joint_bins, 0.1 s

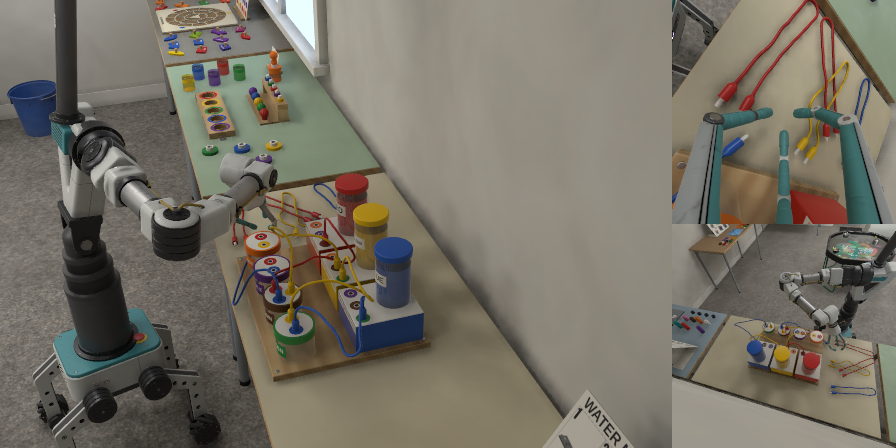R joints -43 90 46 129 -91 54 -132, 466 -236 52, 35 37 -86, 93 -24 28, 36, tips 0 -26 200, 20 12 199, -20 12 199. Torso joints 201. Base. Camera -269 -1954 1224, 42 73 -54, 86 -51 -3

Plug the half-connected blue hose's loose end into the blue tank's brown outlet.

132 144 130 122 137 147 121 49 128 128 128 128 128 128 128 128 128 128 128 128 128
